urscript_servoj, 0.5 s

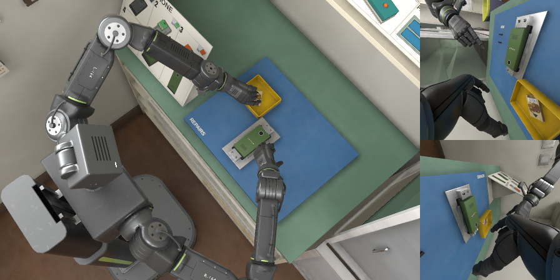R joints 53 69 -51 119 83 -44 -62, 530 -209 134, 70 0 -71, 0 100 0, 49, tips 13 -2 104, 12 81 105, 6 37 62, -8 34 55, -17 33 50. L joints 120 20 -133 98 -133 10 -161, 610 -8 149, 71 0 -71, 0 100 0, 48, tips 13 2 104, 12 -81 105, 6 -36 63, -8 -34 56, -18 -33 50. Torso joints 634. Base. Camera 157 -394 1448, 18 25 -95, 78 -62 -2
servoj([0.9275, 1.1992, -0.8984, 2.0707, 1.4472, -0.7607, -1.0788]) # right
rq_move(101) # right
set_thumb([0.013, -0.002, 0.104]) # right
set_index([0.012, 0.081, 0.105]) # right
set_middle([0.006, 0.037, 0.062]) # right
set_ring([-0.008, 0.034, 0.055]) # right
set_little([-0.017, 0.033, 0.050]) # right
servoj([2.0956, 0.3477, -2.3197, 1.7025, -2.3256, 0.1783, -2.8086]) # left
rq_move(102) # left
set_thumb([0.013, 0.002, 0.104]) # left
set_index([0.012, -0.081, 0.105]) # left
set_middle([0.006, -0.036, 0.063]) # left
set_ring([-0.008, -0.034, 0.056]) # left
set_little([-0.018, -0.033, 0.050]) # left
set_torso([0.634])
set_base([0.000, 0.000, 0.0000])

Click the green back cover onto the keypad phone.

servoj([0.9372, 1.2425, -0.8686, 2.0468, 1.5497, -0.7777, -1.1590]) # right
rq_move(100) # right
set_thumb([0.013, -0.003, 0.105]) # right
set_index([0.013, 0.082, 0.106]) # right
rq_move(103) # left
